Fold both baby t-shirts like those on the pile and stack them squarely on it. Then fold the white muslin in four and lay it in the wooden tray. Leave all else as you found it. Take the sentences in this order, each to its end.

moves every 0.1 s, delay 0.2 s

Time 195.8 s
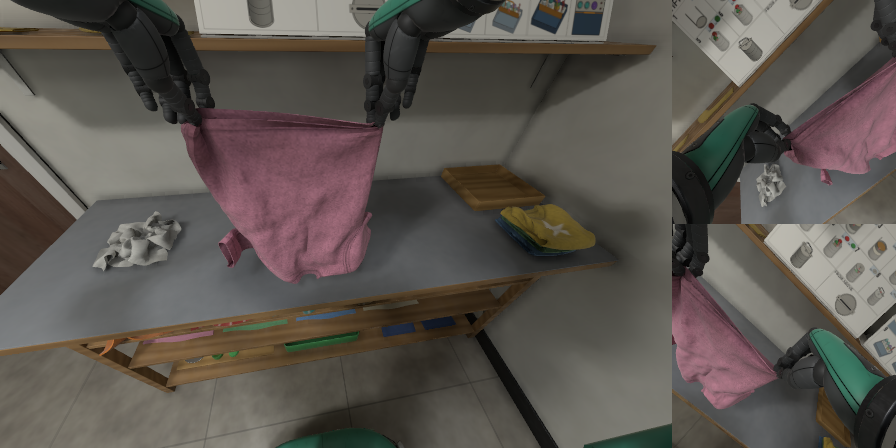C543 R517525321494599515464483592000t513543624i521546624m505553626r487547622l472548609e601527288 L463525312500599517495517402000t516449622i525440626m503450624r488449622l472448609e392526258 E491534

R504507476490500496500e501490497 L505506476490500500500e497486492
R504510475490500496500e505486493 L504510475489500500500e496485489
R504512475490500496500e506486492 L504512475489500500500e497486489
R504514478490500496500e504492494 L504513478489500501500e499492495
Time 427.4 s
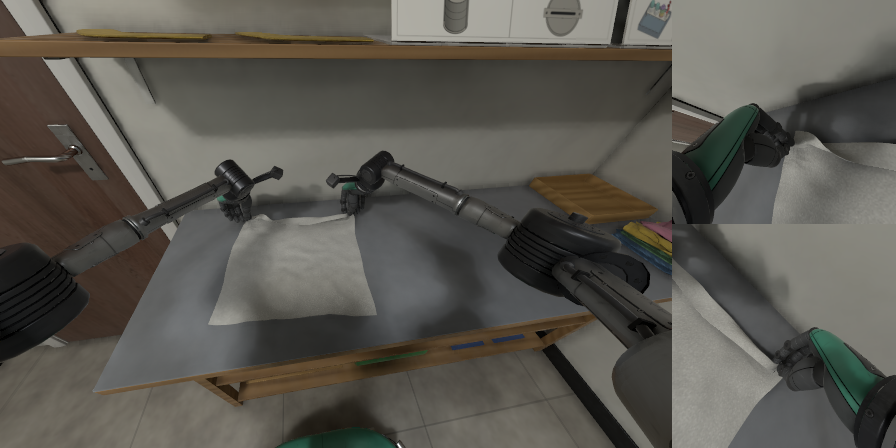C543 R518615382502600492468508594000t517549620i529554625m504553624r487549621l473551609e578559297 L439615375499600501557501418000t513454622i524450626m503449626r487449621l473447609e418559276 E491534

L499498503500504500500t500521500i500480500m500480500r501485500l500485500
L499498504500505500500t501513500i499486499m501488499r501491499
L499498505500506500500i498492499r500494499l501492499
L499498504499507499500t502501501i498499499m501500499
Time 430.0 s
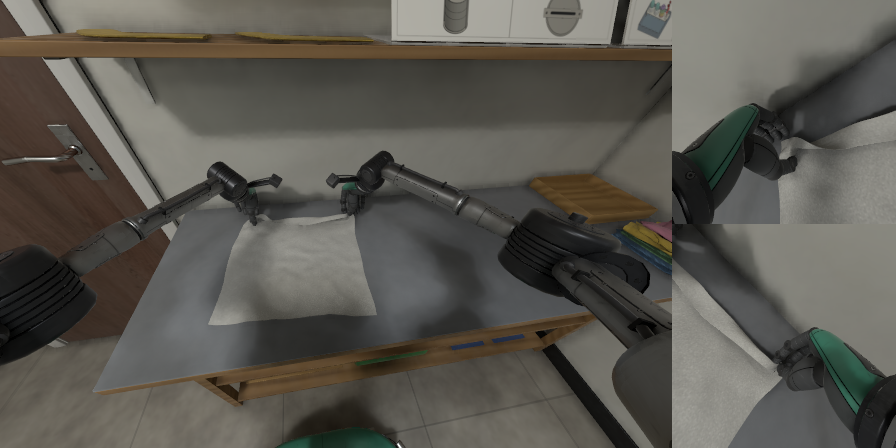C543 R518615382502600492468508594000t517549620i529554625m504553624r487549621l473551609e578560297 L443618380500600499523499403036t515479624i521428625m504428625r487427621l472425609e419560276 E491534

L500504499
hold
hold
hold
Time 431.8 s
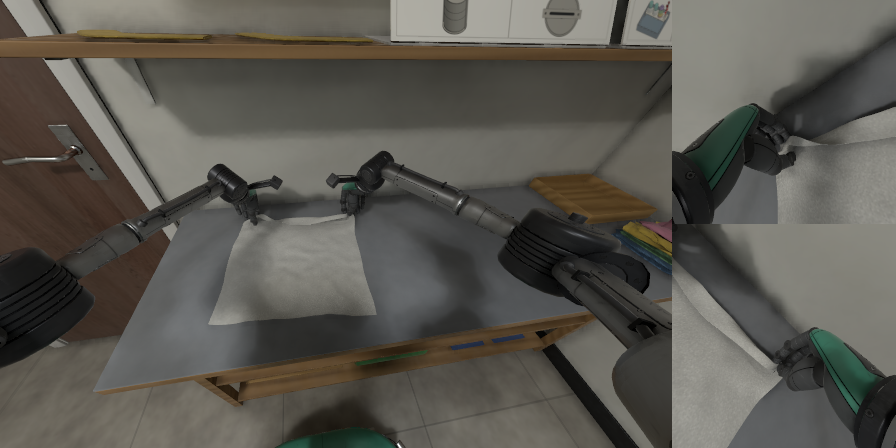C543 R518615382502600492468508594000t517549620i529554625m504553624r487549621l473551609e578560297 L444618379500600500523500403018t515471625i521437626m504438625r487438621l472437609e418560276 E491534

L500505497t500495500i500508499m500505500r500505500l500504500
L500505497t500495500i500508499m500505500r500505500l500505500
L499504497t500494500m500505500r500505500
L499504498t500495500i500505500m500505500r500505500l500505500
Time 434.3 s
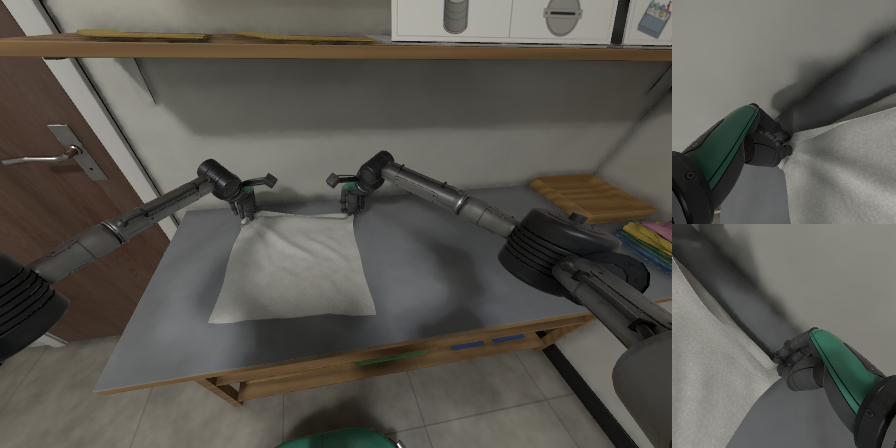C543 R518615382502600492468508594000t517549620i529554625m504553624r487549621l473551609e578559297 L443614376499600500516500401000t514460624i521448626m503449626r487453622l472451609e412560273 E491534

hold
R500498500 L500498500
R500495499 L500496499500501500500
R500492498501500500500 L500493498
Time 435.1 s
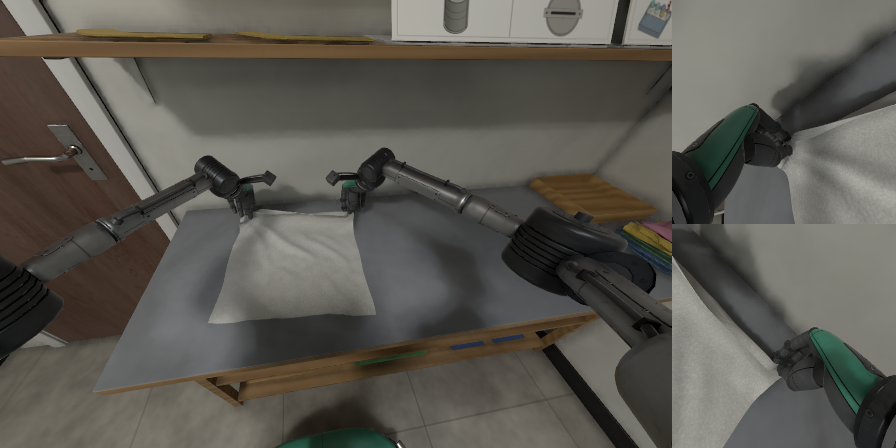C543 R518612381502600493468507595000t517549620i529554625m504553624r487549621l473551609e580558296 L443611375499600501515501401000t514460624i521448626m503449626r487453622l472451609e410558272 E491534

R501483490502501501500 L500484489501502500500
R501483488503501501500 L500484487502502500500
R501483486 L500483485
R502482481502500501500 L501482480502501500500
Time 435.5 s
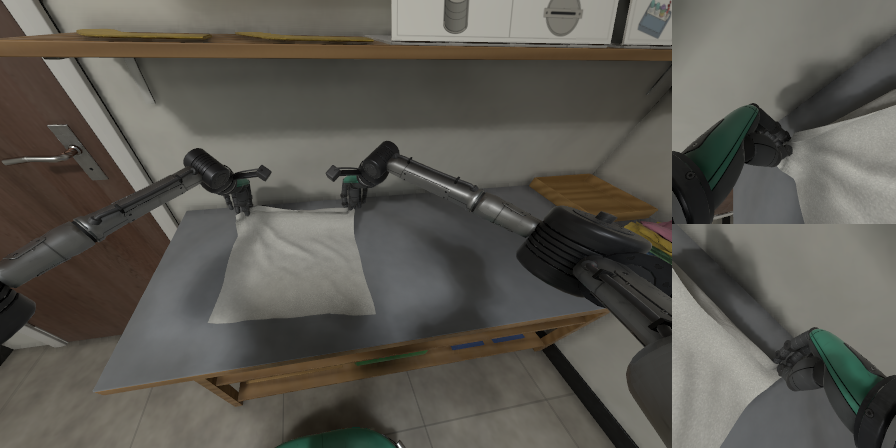C543 R518605378501600497469503595000t517549620i529554625m504553624r487549621l473551609e586557295 L443604371500600503512503401000t514460624i521448626m503449626r487453622l472451609e405557269 E491534

R502481476503501501500 L501481475502502501500e480492484
R502483471503501501500 L502483471502502501500
R503484470503501501500 L502485470502502500500
R503488470503501501500e520495489 L502490470502502500500
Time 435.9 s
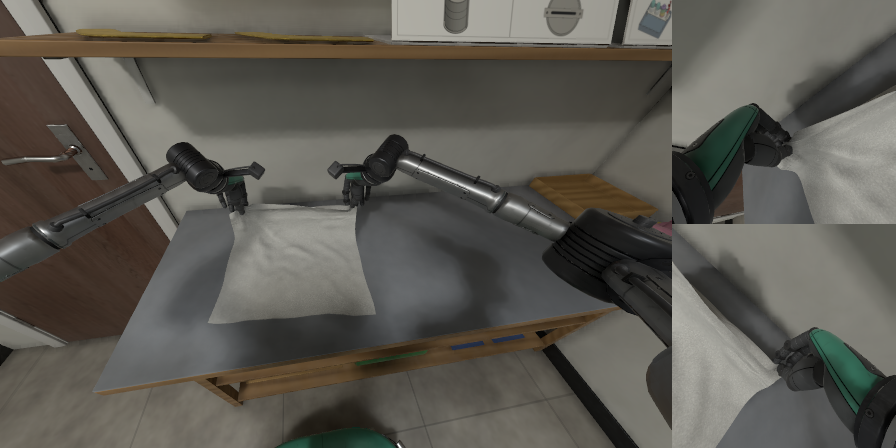C543 R518597369499600502471498596000t517549620i529554625m504553624r487549621l473551609e594556291 L443597362499600506509506401000t514460624i521447626m503450626r487453622l472451609e397555262 E491534

R502491471503501500500 L501492472502502500500
R502493471502501500500 L501494472502502500500
R502494471501500501500 L502495471502502500500
R502496471502500501500 L502497471502502500500
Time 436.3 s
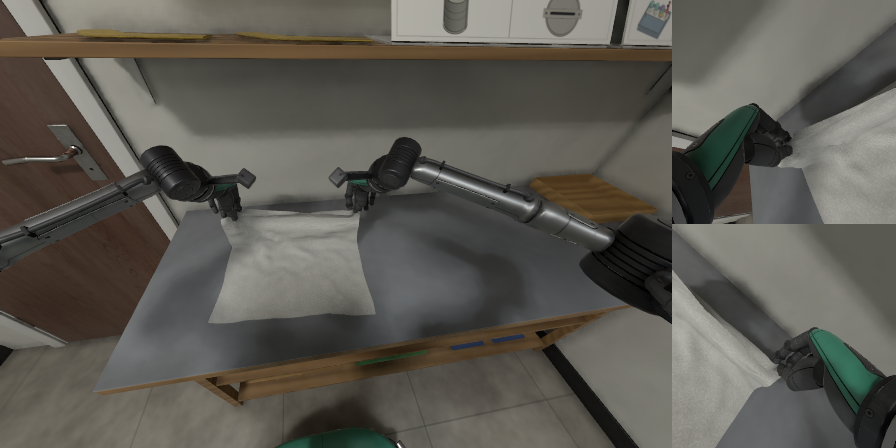C543 R519592356498600507472493596000t517549620i529554625m504553624r487549621l473551609e602554286 L444592350499599511507511401000t514459624i521447626m503450626r487453622l472451609e389554253 E491534

R503498470502501500500 L502499470502502500500
R503503468501501500500 L502503469502502500500e487495477
R502507467501501501500 L502507468502502500500e488495476
R503511467502501501500 L502510468502502500500e489497476
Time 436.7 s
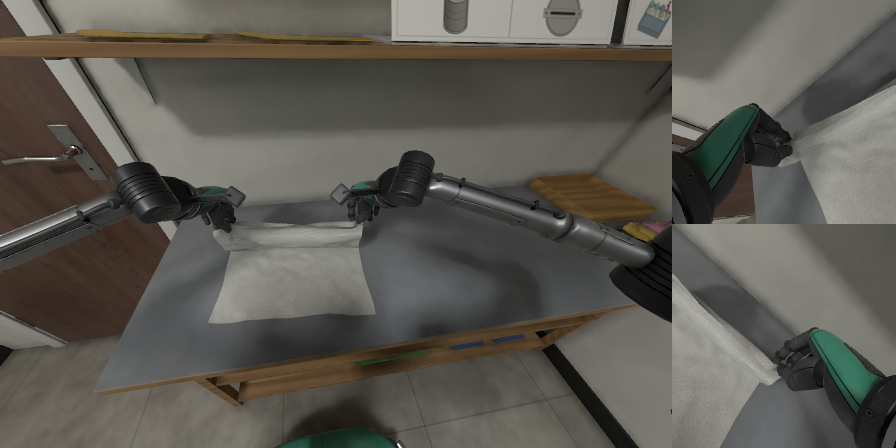C543 R520591344497599511473489596000t517549620i529554625m504553624r487549621l473551609e607554281 L445591337500599515504515401000t514459624i521447626m503450626r487453622l472451609e384553244 E491534

R503512469 L502513469501502500500
R503513473 L502514472
R502513477500501500500 L501513476500501500500
R502513479e505500493 L501513479
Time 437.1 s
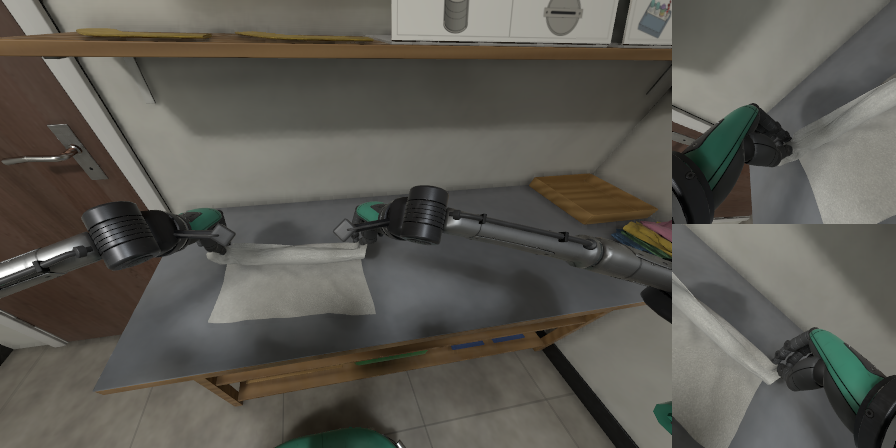C543 R521596330496599513474487596000t517549620i529554625m504553624r487549621l473551609e612556276 L446596323500598517502517402000t514459624i521447626m503450626r487453622l472451609e380552234 E491534

R502513481 L501513481500501500500
R502513483 L502513483
R501514484 L501514484499501501500
R501512488 L501512488
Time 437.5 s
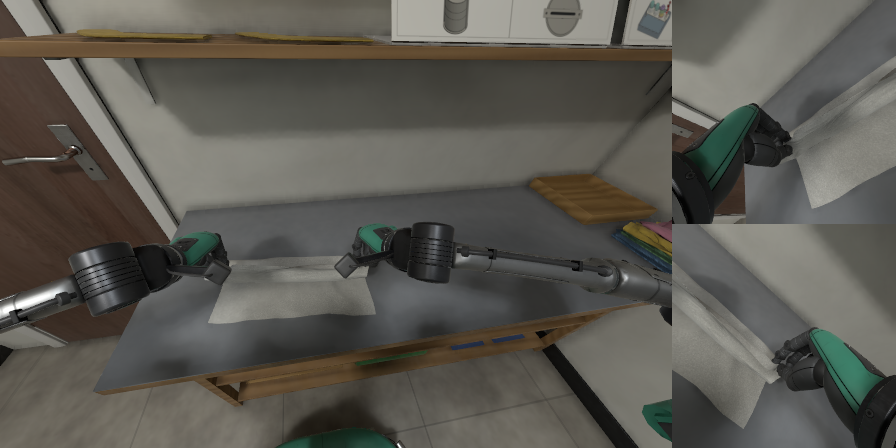C543 R522602321496599513475486596000t517549620i529554625m504553624r487549621l473551609e614557273 L446602315500598518500518402000t514459624i521447626m503450626r487453622l472451609e378552228 E491534

R501510491 L500510492
R501507495 L501508494
R501505497 L501505496
R501503498 L500503498
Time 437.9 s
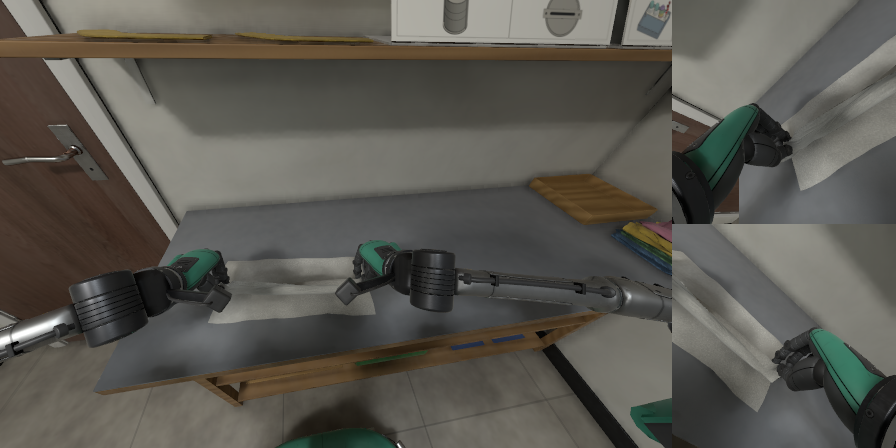C543 R522607316496599513475486596000t517549620i529554625m504553624r487549621l473551609e615559271 L447607310500599517500517401000t514459624i521447626m503450626r487453622l472451609e378552226 E491534

hold
hold
hold
hold
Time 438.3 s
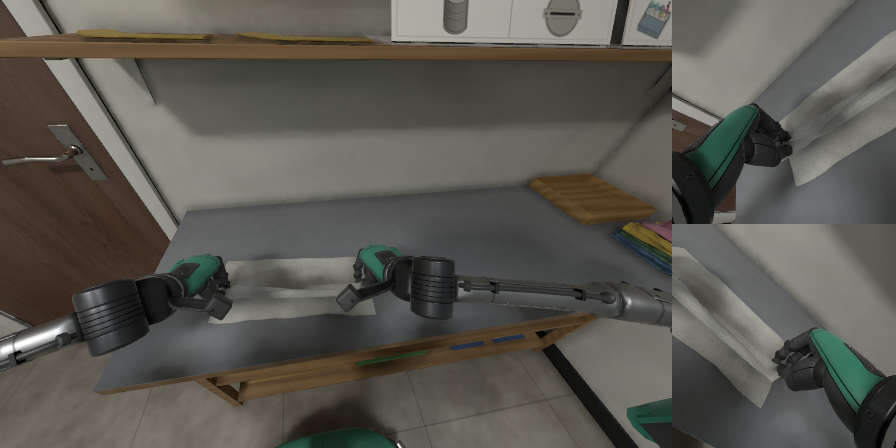C543 R522608316496599513475486596000t517549620i529554625m504553624r487549621l473551609e615559271 L447608309500599517500517401000t514459624i521447626m503450626r487453622l472451609e378552226 E491534

hold
L499499501
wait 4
R500500502 L500500501 B499500500
R501500504 L500500503 B497501500
R501499506 L501500506 B494502500
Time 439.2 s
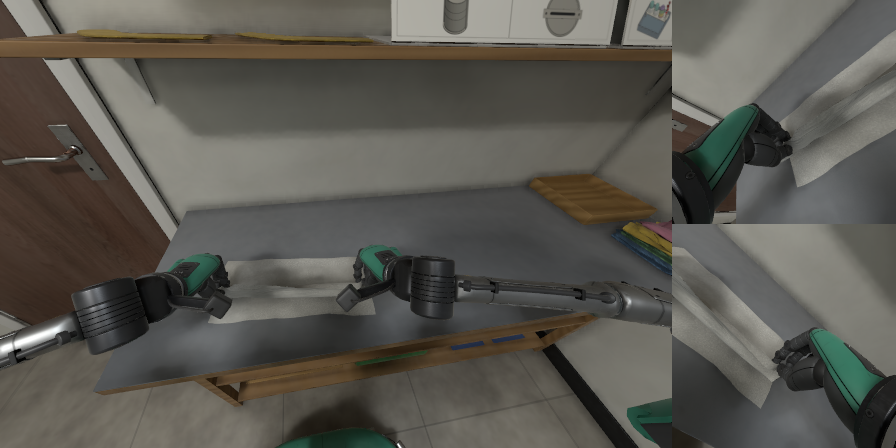C543 R522608316496599513475486596000t517549620i529554625m504553624r487549621l473551609e615559271 L447608309500599517500517401000t514459624i521447626m503450626r487453622l472451609e378552226 E491534

R501499508 L501499508 B491502500
R501499510 L500499510 B488502500
R502499512 L501499512 B487503501
R502499514 L501499514 B486503501
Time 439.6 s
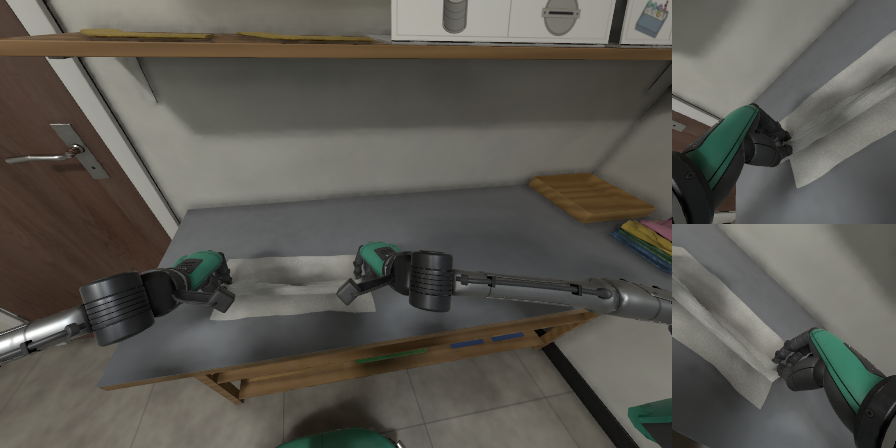C543 R523608319497599513475487596000t517549620i529554625m504553624r487549621l473551609e615559270 L447608312500599517500517401000t514459624i521447626m503450626r487453622l472451609e379554228 E491534

R501500515 L501500515 B486503500
R501500514 L501500515 B486503500
R502500513 L501499513 B487503500
R501499512 L501499512 B488503500
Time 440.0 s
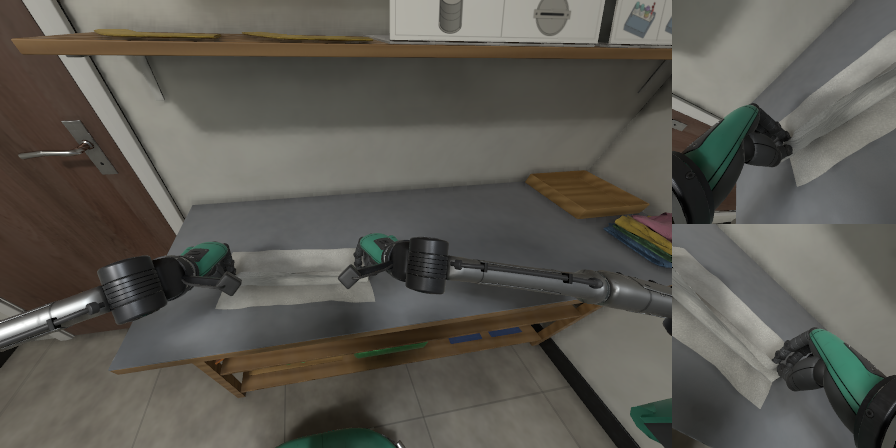C543 R523608325497599513475487596000t517549620i529554625m504553624r487549621l473551609e614558272 L448608319500599517500517401000t514459624i521447626m503450626r487453622l472451609e380556232 E491534

R501499510 L501500510 B490503500
R501500508 L500500508500501500500 B492502501
R501500506 L500500506 B494501501
hold
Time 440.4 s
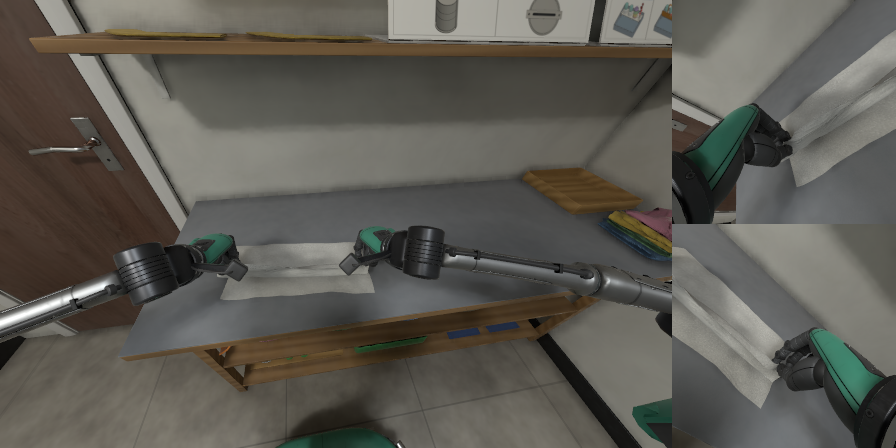C543 R524608330497599513475487596000t517549620i529554625m504553624r487549621l473551609e613559273 L448608324500599517499517401000t514459624i521447626m503450626r487453622l472451609e382557236 E491534

hold
hold
hold
hold
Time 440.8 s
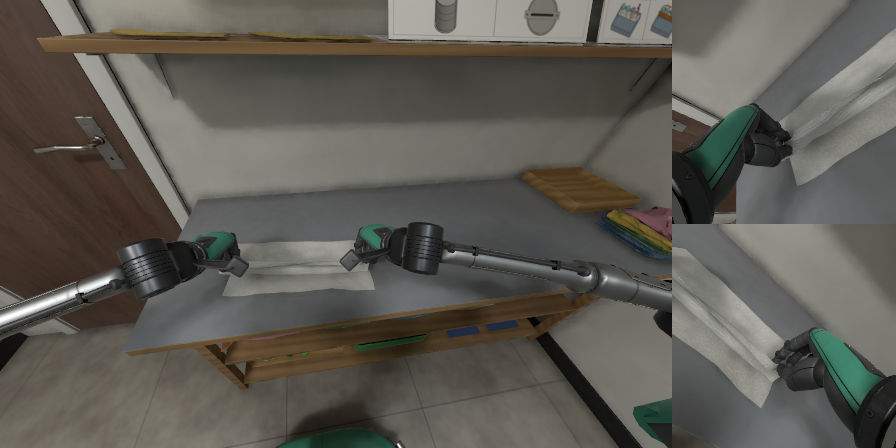C543 R524608331496599513475486596000t517549620i529554625m504553624r487549621l473551609e613558273 L448608325500599517499517401000t514459624i521447626m503450626r487453622l472451609e382557237 E491534

hold
R500496501501500500500 L500496502501500500500
R500493504502500501500 L500493504502500500500
R500490506503500501500 L500490507503500500500
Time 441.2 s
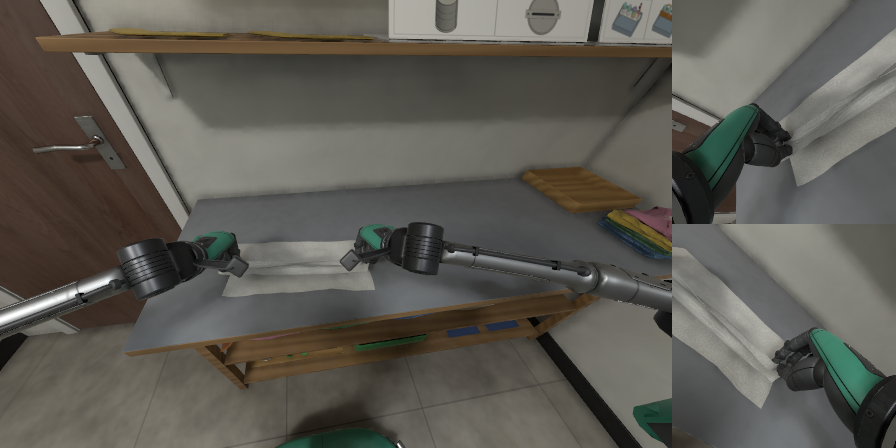C543 R524608331496599513475486596000t517549620i529554625m504553624r487549621l473551609e613558273 L448608325500599517499517401000t514459624i521447626m503450626r487453622l472451609e382557237 E491534

R500487507504500501500 L499487508504499500500
R499484509506500501500 L499483511505499500500
R499482511507500501500 L499481513506499500500
R499481513506500502500 L499481514506499500500
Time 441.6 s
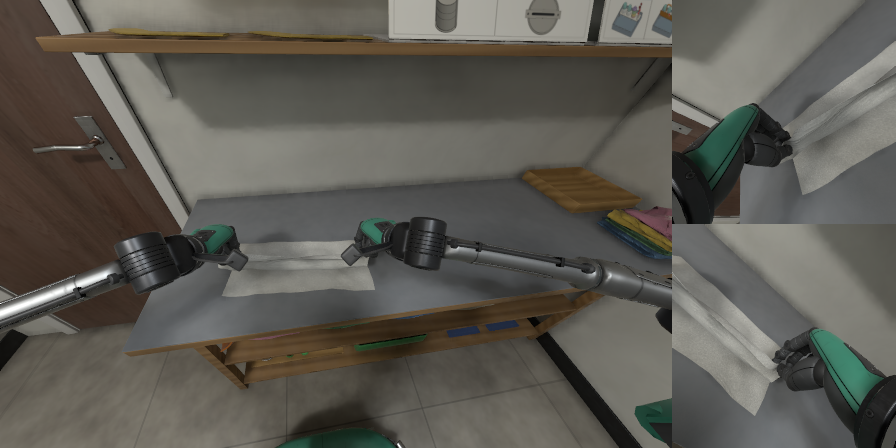C543 R523603334495598518475481595000t517549620i529554625m504553624r487549621l473551609e613557273 L448603328500598522500522402000t514459624i521447626m503450626r487453622l472451609e382557237 E491534

R499482513506500502500 L499482514506500500500
R500484513506500501500 L499483514506500500500
R499485513506500501500 L499485514505499500500
R499486513505500502500 L499487514505499500500
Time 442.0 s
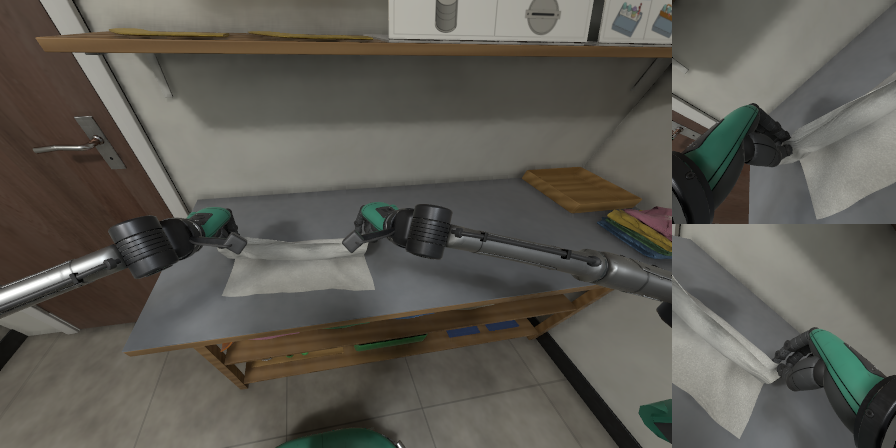C543 R523595340493596527476472593000t517549620i529554625m504553624r487549621l473551609e613556274 L447595334500595530500530405000t514459624i521447626m503450626r487453622l472451609e383556239 E491534

R499487513505500502500 L499488514505500501500
R499488514505501501500 L499488515505500501500
R499488514505501501500 L499488515505499500500
R499489514505500501500 L499489515504499500500
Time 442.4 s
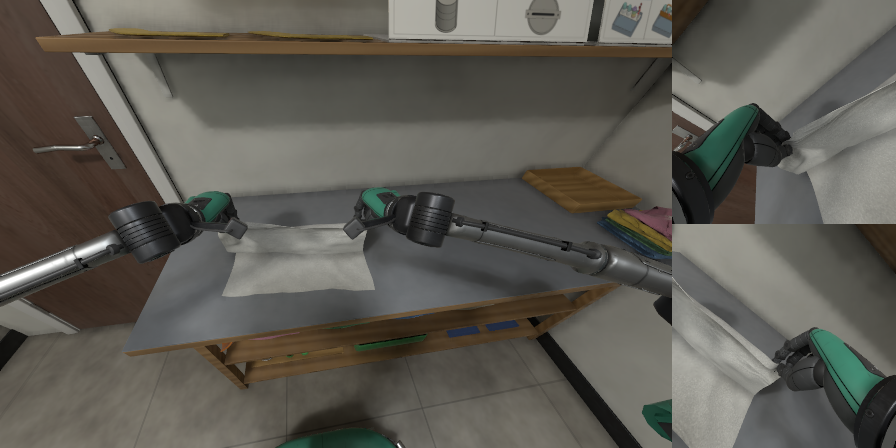C543 R522589346491593535476464590000t517549620i529554625m504553624r487549621l473551609e612556275 L447589341499593537501537407000t514459624i521447626m503450626r487453622l472451609e384557242 E491534

R499490514504500501500 L499490515504499500500
R500491514504501501500e497497504 L499490514504500500500e503497507
R499492514504501501500 L499491514504500500500
R499493513504501501500 L498493513503500500500
